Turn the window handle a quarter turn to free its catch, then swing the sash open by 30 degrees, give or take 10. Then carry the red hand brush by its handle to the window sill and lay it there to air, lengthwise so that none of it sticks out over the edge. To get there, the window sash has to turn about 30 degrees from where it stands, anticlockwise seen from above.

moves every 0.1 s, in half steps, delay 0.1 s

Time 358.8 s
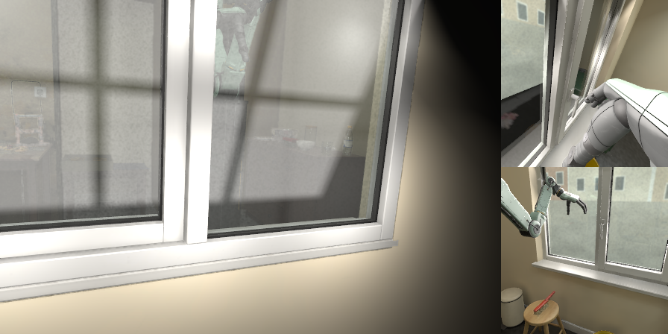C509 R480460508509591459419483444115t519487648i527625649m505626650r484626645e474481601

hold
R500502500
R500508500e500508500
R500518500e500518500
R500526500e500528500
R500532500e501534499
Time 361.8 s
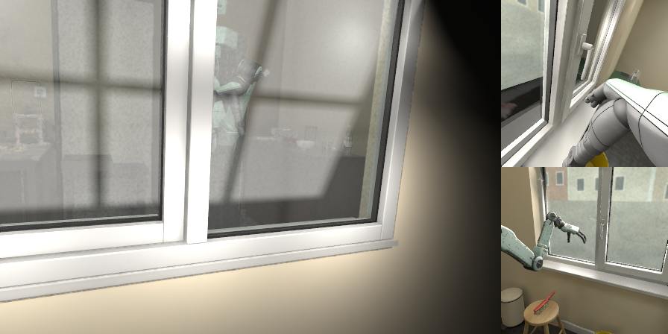C509 R480516508509591459419483444115t519487648i527625649m505626650r484626645e473536602

R500540500e500540500
R500538500e500540500
R499536501e500538497
R499530501e503536495
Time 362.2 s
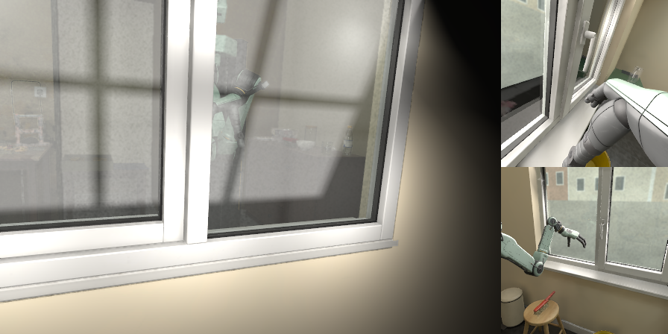C509 R480524508509591459419483444115t519487648i527625649m505626650r484626645e473545602

R500522500e503528495
R500512500e500514497
hold
R500502500
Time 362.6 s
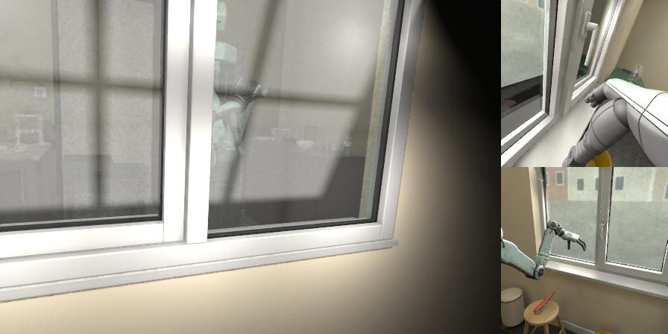C509 R480529508509591459419483444115t519487648i527625649m505626650r484626645e474550601

hold
hold
hold
R490494495499498499500t500502501i500498501m500498500r500498500
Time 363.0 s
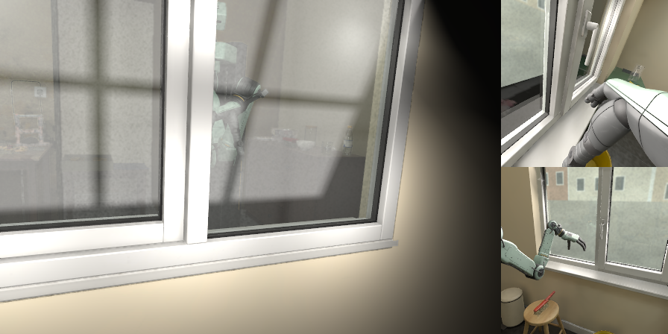C509 R480529508509591459419483444115t519487648i527625649m505626650r484626645e474550601

R479484486496498496500t500505501i500495501m500494500r500495500
R463470474492494488500t500508501i500492501m500491500r500491500
R447458465488492481500t500510501i500490500m500490500r500490500
R436452461484490477500t500511500i500490500m500490500r500489500
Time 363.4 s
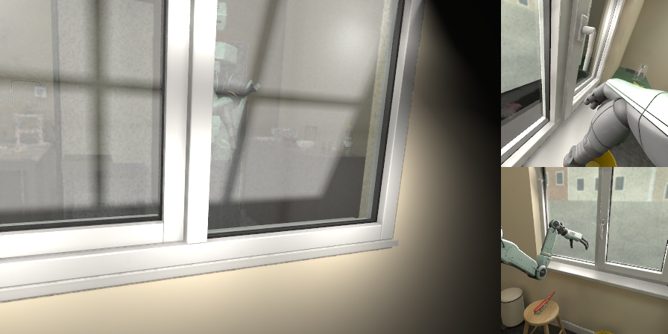C509 R474525504516588456420486442105t520494649i527618650m505618650r484619645e470549599

R433450464482488474500t500511500i500490500m500489500r500489500
R434450465480486472500t500510500i500490500m500489500r500489500
R435452464480486472500t500510500i500490500m500489500r500489500
R437454463480486472500t500510500i500490500m500489500r500489500
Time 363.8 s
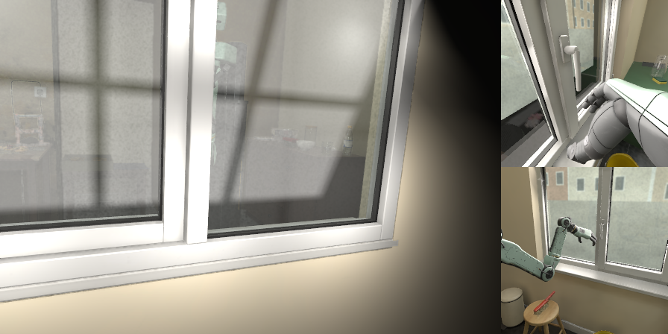C509 R461513496537577447423493436079t520507649i527604650m505605650r484605645e456548593

R437454460480486472500t500510500i500490500m500489500r500489500
R434452454480488472500t500509500i500489500m500489500r500489500
R438454446482488474500t500509500i500489500m500489500r500494500
R462472437486492478500t500509500i500494500m500495500r500495500
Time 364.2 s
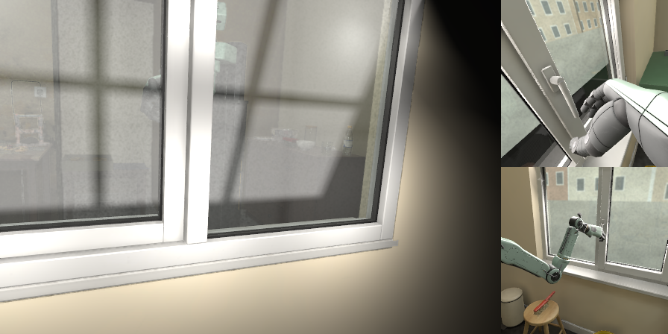C509 R447502486557559442430498429053t520519649i527591650m505591650r484591646e440545589

R492494432491496487500t500499500m500499500r500496500
R519512443495498494500t500508498i500493498m500496499
R530524462t500501500i500499500m500498500r500499500
R530524476t500503500i500498500m500499500r500499500
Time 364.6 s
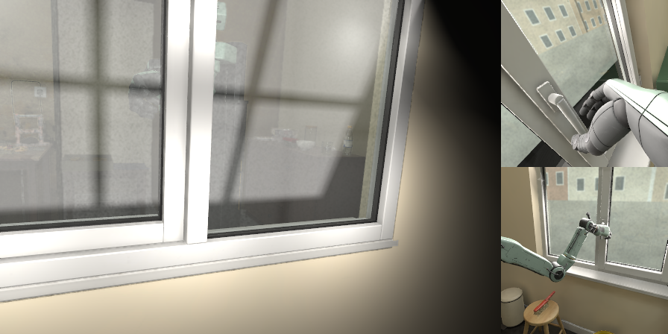C509 R446501473564550442433501426040t520526648i527584649m505586649r484587645e435541586

R522518483t501511498i500495499m500497499
Rt500501500i500501500m500501500
R506504497m500501500
Rt499494501
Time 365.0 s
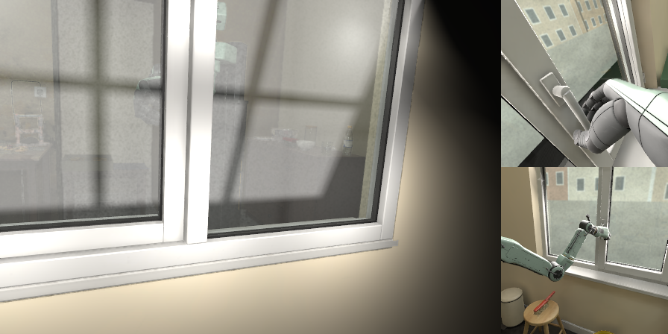C509 R450504470564550441432500426033t520531648i527583649m505585649r484586645e438541586

hold
Rt500501500i500498500m500499500r500498500
Rt500505500i500495500m500496500r500495500
R500502497r500495500
Rt500504500i500495500m500496500r500495500
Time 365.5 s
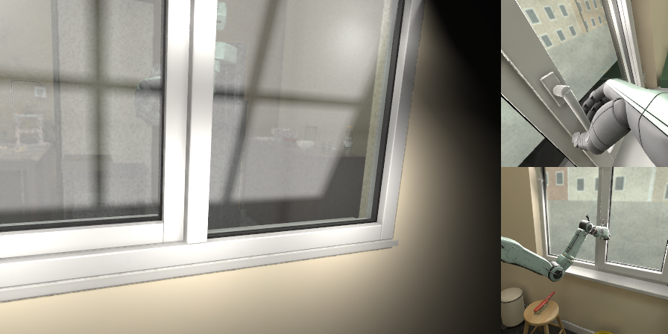C509 R450504470564550441432500426036t519528649i527583650m505585649r484584645e438541586

Rt500504500i500495500m500496500r500495500
Ri500495500m500496500r500495500
Rt500504500i500495500m500496500r500495500
Rt500504500i500495500m500496500r500495500
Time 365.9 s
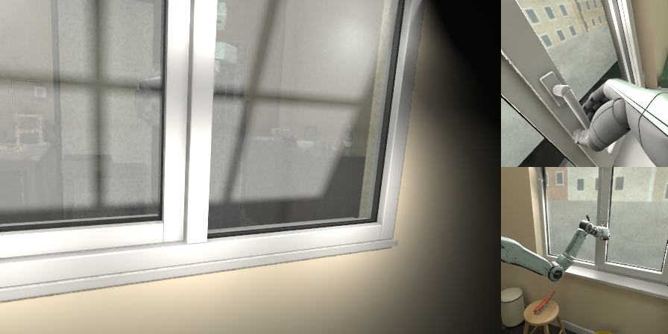C509 R450504470564550441432500426025t520534649i527577650m505579649r484578645e438541586

Rt500504500i500495500m500496500r500495500
Rt500504500i500495500m500496500r500495500
Rt500504500i500495500m500496500r500495500
Rt500504500i500495500m500496500r500495500
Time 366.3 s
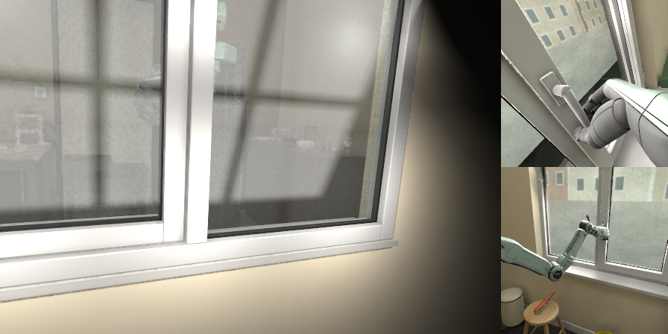C509 R450504470564550441432500426015t520538649i527571650m505574650r484571646e438541586

Rt500504500i500494500m500499500r500495500
R500498500500500503500t500504500i500494500m500501500r500500499
R497498500497500505500t500505498i500496498m500498499r500498499
R492498497494500511500t502519493i499490495m500494498r500496499
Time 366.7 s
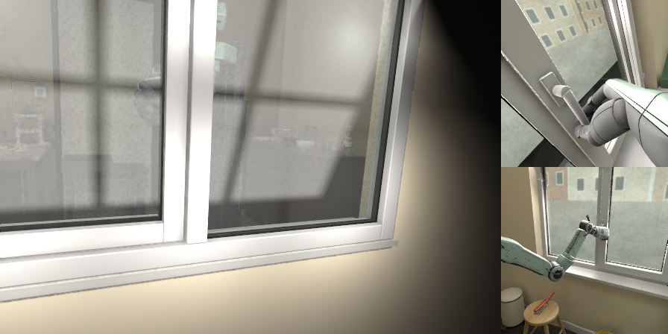C509 R450504470563551441432499427009t520541649i527565651m505573650r484568646e438541586

R486498494492500518500t503526489i499486493m500492497r500497499
R476496492489500526500t503530488i499487494m500493497r500497499
R465492488486502529500t503533486i500487494m500494497r501497499
R457488485484502530500t503536483i500485493m501494497
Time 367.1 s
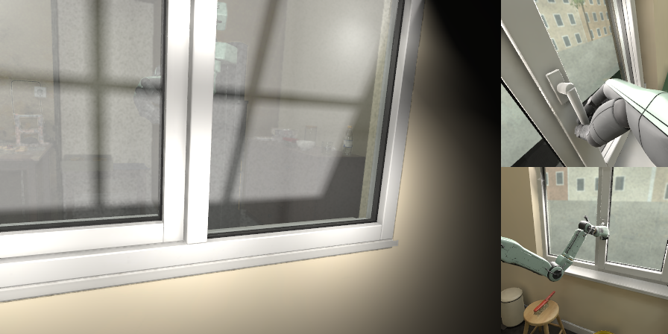C509 R450504469557555439434486426003t521543648i526562648m505568648r484564644e439542587

R455486486484502533500
R460482488483502534500i499487494r500498499
R464480490483502534500t502535484
R467476490483502534500
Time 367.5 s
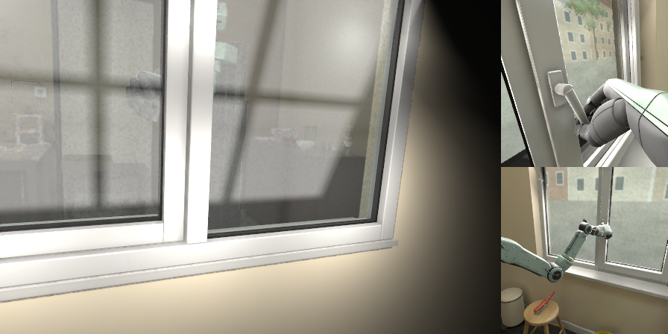C509 R443503466542561433440463429002t521543648i528560648m506568648r485563644e438543588

R467474490483502532500
R471474491483500532500
R472472493481500533500
R473470494481500533500
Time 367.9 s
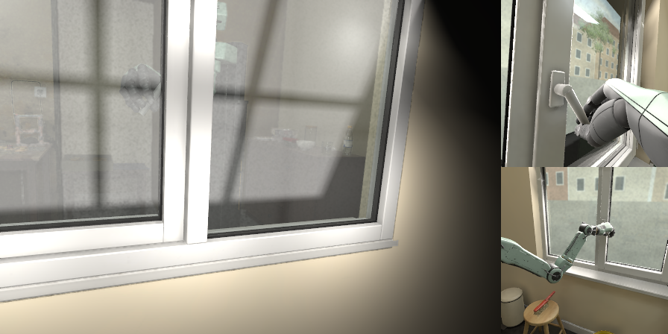C509 R438500464526562426453441434003t521543648i528560648m506568648r484563644e438544589

R476468494483502532500
R476466494483502532500
R478462496483500534500
R480460496483500534500
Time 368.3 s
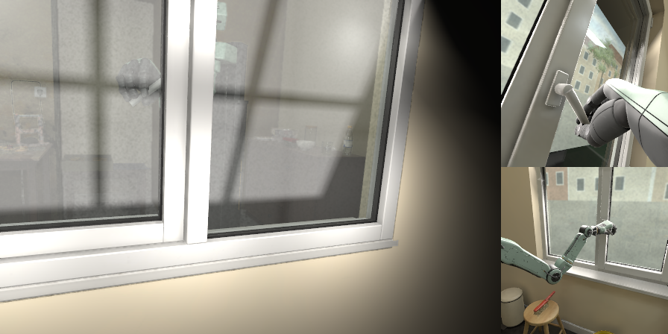C509 R435496462511558419470424442003t521543648i528560648m506568648r484563644e438545590

R482458498483500532500
R486456499483500532500i498489495r500497499
R487454501481500533500
R491454502481500533500
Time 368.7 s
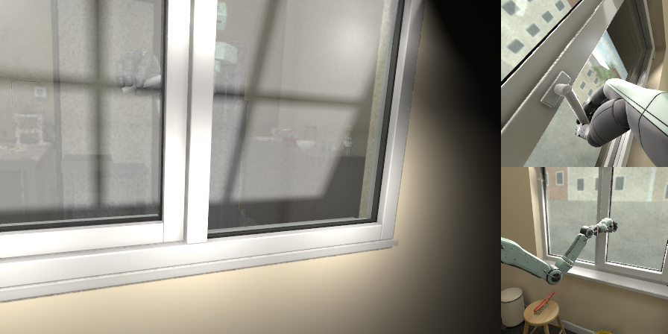C509 R432490461497550413491414450003t521543648i528560648m506568648r484563644e437545590

R493454504483500529500
R496456504485500525500
R497460505486500521500
R497466505491498514500r501496498
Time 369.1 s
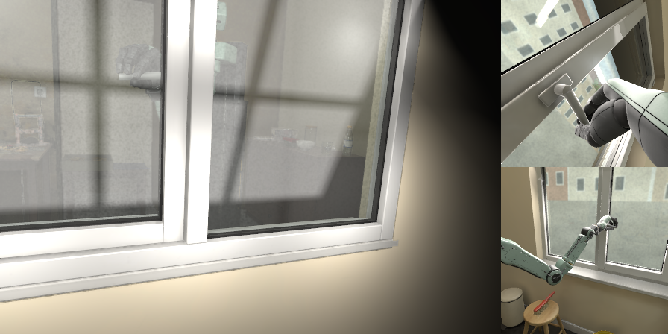C509 R431485460486539409512409459003t521542648i527561648m506568648r484563644e437545590

R497470505493498507500
Rt503535484i499485493m500493497r500498499
R497476505497500500500
hold
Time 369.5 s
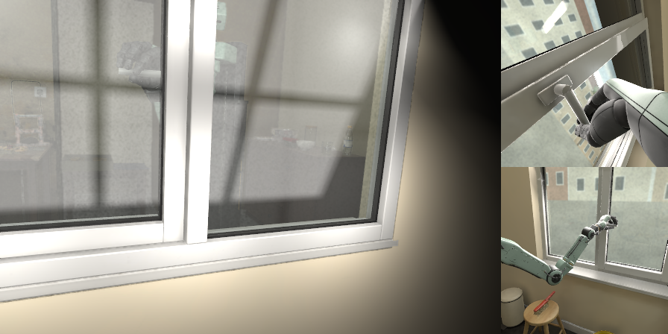C509 R431483460484534407519409463003t521542648i526561648m506568648r484563644e436545590

hold
R489476515496498498500
R483478526496494498500
R472480544497490497500
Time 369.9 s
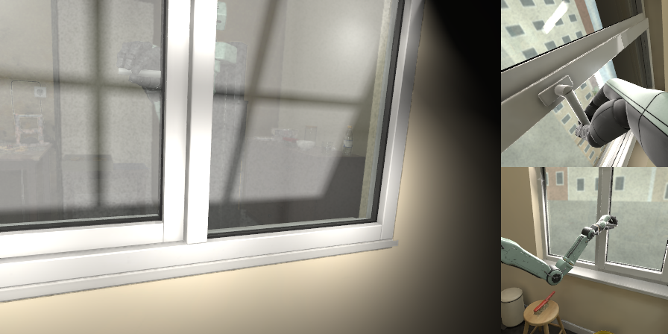C509 R431483461485534407520409463003t519542648i523561648m506568648r484563644e436546590

R461486559499486496500
R450492570500482494500
R442500573502478496500
R437502573502478496500
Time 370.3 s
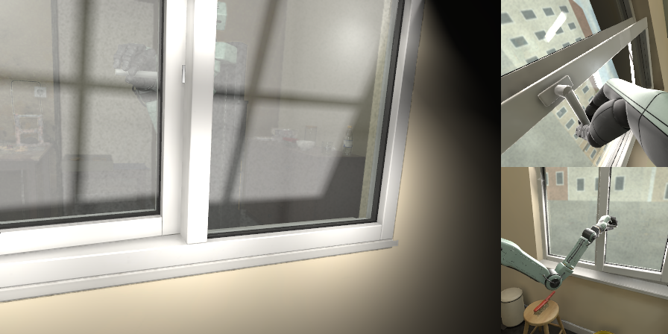C509 R425483471494535406522409465003t519543648i523561648m506568648r483564644e429550596

R435502569502478496500
R434502564502476496500
R432502561503476497500
R429502559503476497500
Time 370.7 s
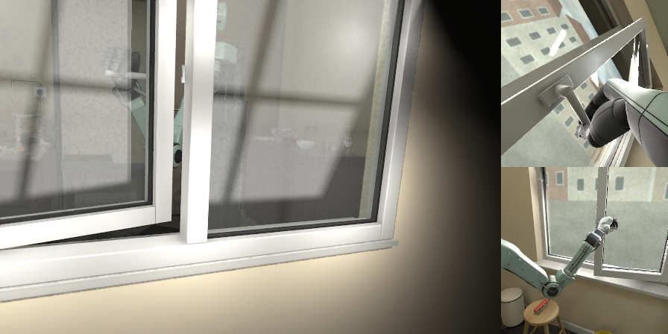C509 R412483486510534407526409469003t518543648i523562648m506569648r483565644e418552603

R426502556503476497500
R426502553503478497500t506533485i503483492
R431502546503480497500
R447502534503484497500
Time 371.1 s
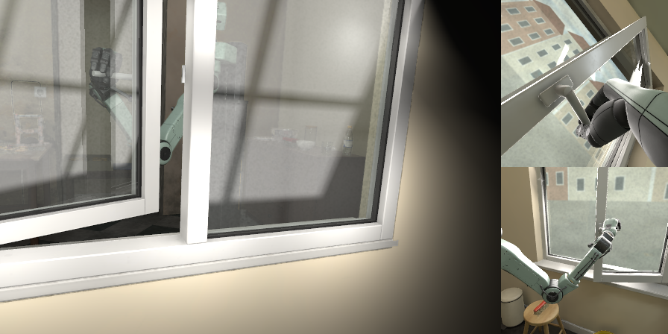C509 R398483499525534410531409474003t518544647i523562648m506569648r483565644e405550607

R466502519503488497500
R487502509
hold
hold
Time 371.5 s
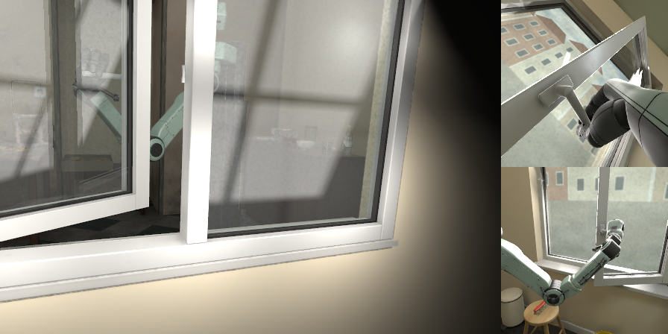C509 R390483505533534412533408477003t518544647i523562648m506569648r483565644e398548609

R501500499t505525490i503486494m500493497r501496499
R500502500t502509497i501496498m500498499r500499500
R500502500t499500500i499500500m500501500r500501500
Rt499499500i498501500
Rr500501500
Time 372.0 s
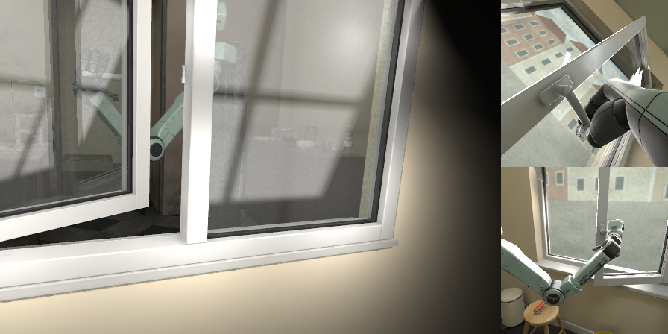C509 R390483505533534412533408477005t518542648i524563648m505570649r483566645e398547609

Rt500500499i500500499m500501500r500502500
Rt500498500i499502500m500503500r500504500
R500500500t501493500i500510500m500508500r500507500
R495496510t501489501i501518501m500511501r500515501
R492490521t501488501i502519501m500512501r501515501
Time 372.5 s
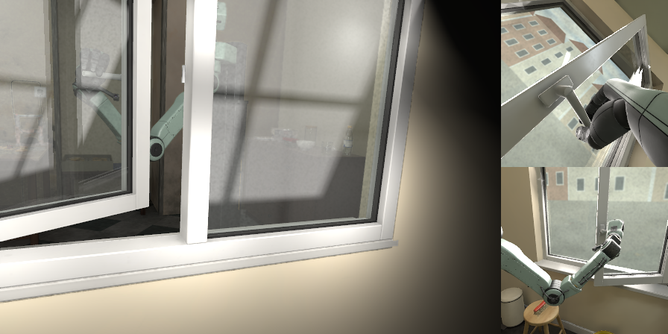C509 R390484505534535413532409476012t518539648i522567648m505574649r483570644e398547609

R487486533t501489501i503515501m500512501r501514501
R483488547t501490500i503510501m500510500r501511500
R482506567m500506500
R484528581t500496500m500502500
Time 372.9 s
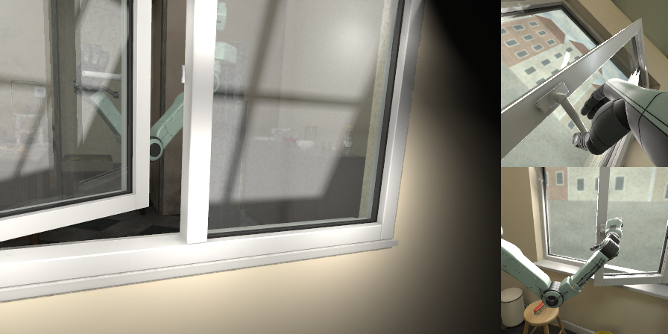C509 R387481512533535413532409476044t519525649i525587650m505589650r484588645e396548612

R497552583i501501500m500499500
R514570579
R527580569501496501500
R538582560501494504500
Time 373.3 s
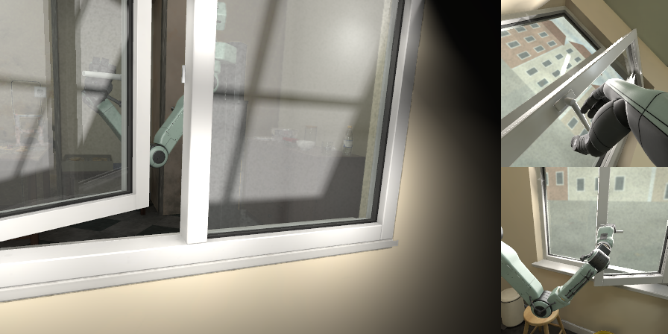C509 R387491530533535412532408476050t519521649i527590650m505591650r484592645e400558625

R545584553501490507500
R550584549501486510500
R553584544502484511500
R556584538504484513500
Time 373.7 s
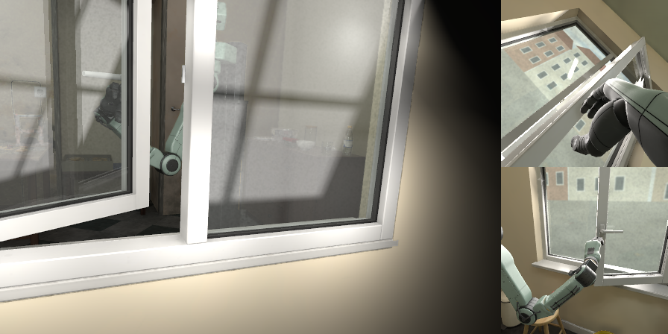C509 R397510542536537414538410478050t519521649i527590650m505591650r484592645e412568638

R560584534503482516500
R565582530503480516500
R566582529503480516500
R568582528503478516500
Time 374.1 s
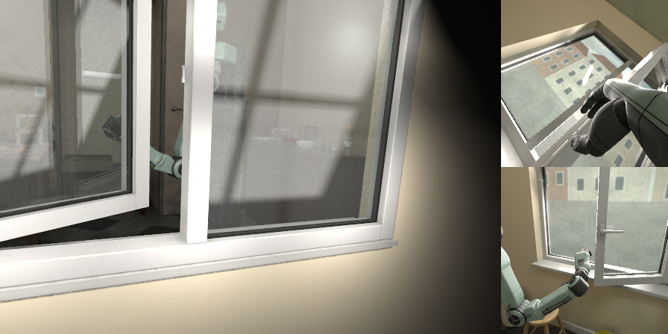C509 R410528550542543420550416482050t519521649i527590650m505591650r484592645e423573645

R570580524502478517500
R570578521503478519500
R571578519503478519500
R573576518503478519500
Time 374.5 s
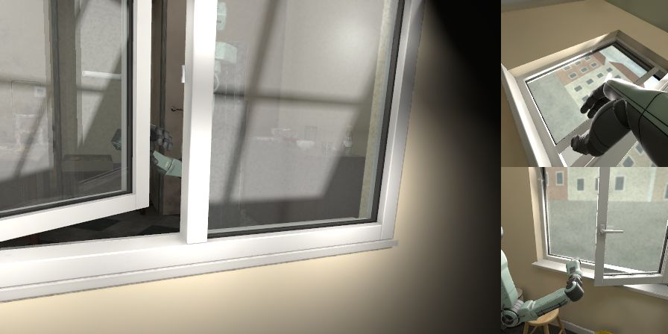C509 R426546556548550428563423489050t519521649i527590650m505591650r484592645e432575651

R574576517503476519500
R573576515503476519500
R573576512503478519500
R574574511503478519500
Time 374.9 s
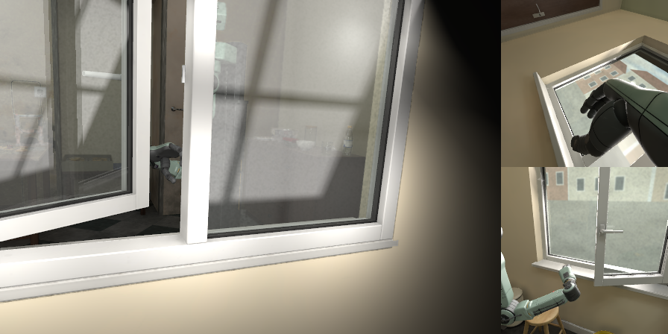C509 R442564560552558437574433500050t519521649i527590650m505591650r484592645e438576655

R576574510503478519500
R577572508503478519500
R576572507503478519500
R578574506502480517500
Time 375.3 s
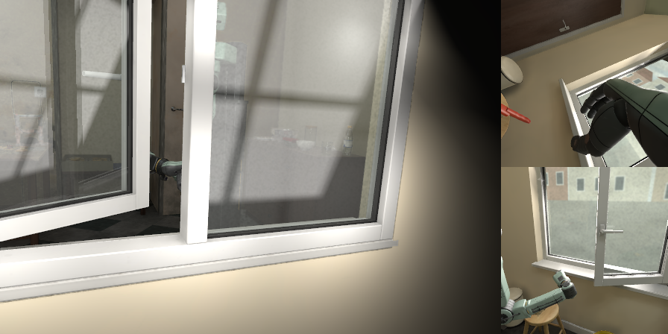C509 R459581562552567447582444511050t519521649i527590650m505591650r484592645e442576658

R579574504503480516500
R579572501503480516500
R578572500501482516500
R579572499501484516500
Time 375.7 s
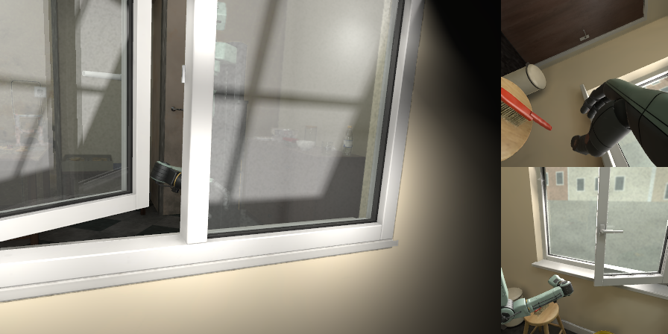C509 R477598563551575457586455524050t519521649i527590650m505591650r484592645e443576658

R579572499501484513500
R580572496501484513500
R578574494502486511500
R576574491501488510500
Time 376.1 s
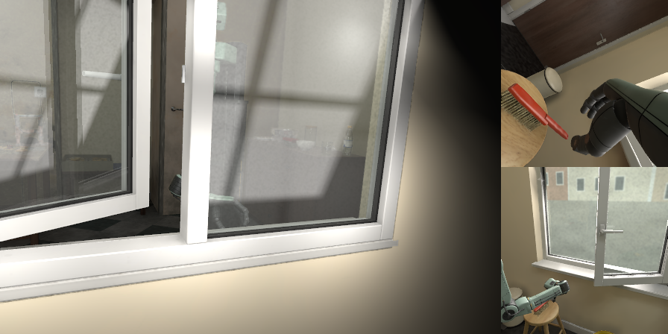C509 R494615563547581465587465535050t519521649i527590650m505591650r484592645e444576654

R570572488500492506500
R562564488500498503500
R543546488
R523528490
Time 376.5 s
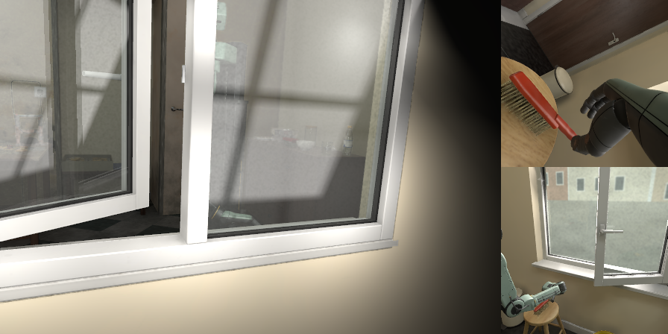C509 R510631561545584468586469540050t519521649i527590650m505591650r484592645e447575646

R509512492499500499500
hold
hold
hold
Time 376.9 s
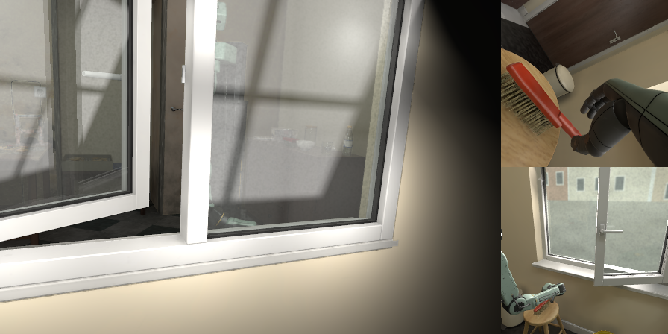C509 R513635560545583468586469540050t519521649i527590650m505591650r484592645e447575644

R503506497t500502500i500498500m500498500r500499500
R509514495t500505500i500495500m500495500r500496500
R515528489t500505500i500495500
R519538485t500505500i500495500m500495500r500496500
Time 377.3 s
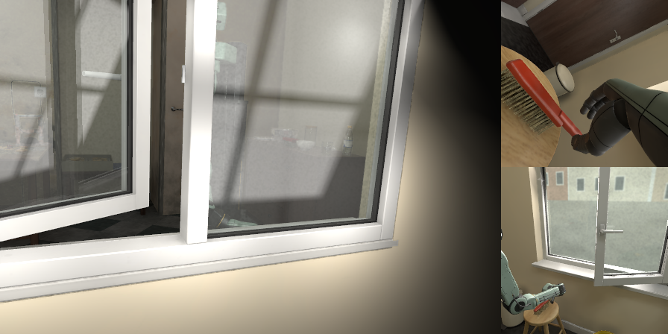C509 R514637559545583468586469540044t520524649i527587650m505587650r484589645e448574643

R519536485t500504500i500495500m500495500r500496500
R516532488t500504500i500495500m500495500r500496500
R512524492t500504500i500495500m500495500r500496500
R509514495t500504500i500495500m500495500r500496500
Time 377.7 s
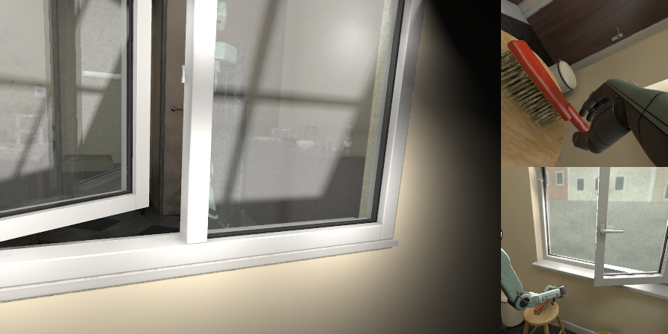C509 R518645556545583468586469540033t520529649i527581650m505581650r484585645e450573636

R506508497t500504500i500495500m500499500r500496500
R501504499t500505500i500495500m500501500r500496500
Rt500505500i500494500r500496500
Rt500505500i500494500r500496500
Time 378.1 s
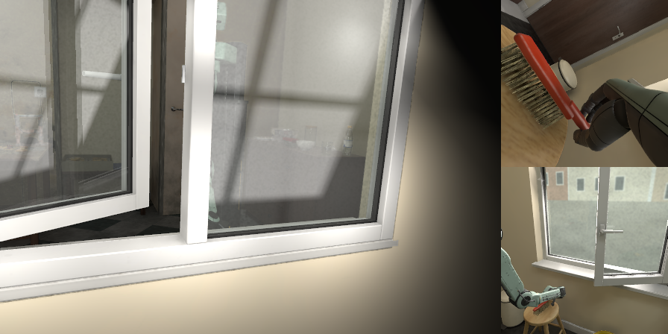C509 R519646555545583468586469540024t520534649i527575650m505580650r484580645e451572634

Rt500501500i500499500r500495500
Rt501514496i500493497m500496499r500494500
Rt503528490i499485494m500492497
Rt504537484i499479491m500489496
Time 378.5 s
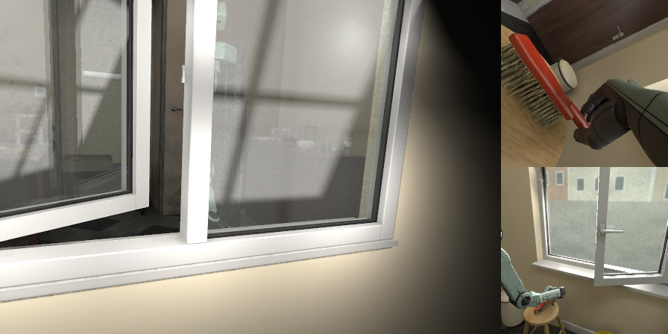C509 R519646555545583468586469540020t520537649i527573650m505578649r484573645e451572634

R500498500t504534486
Rt504534486i500477491m500491497r500498500
Rr500495498
hold
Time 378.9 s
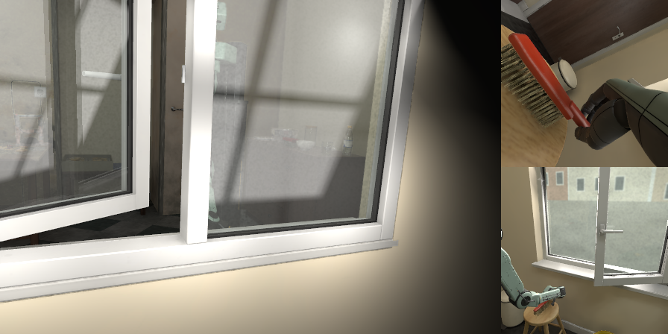C509 R519646555545583468586469540017t520539648i528573650m505576649r484572645e451572634

R500496500
R500486500
R499472501
R497450505t503535485m501493498r500498500
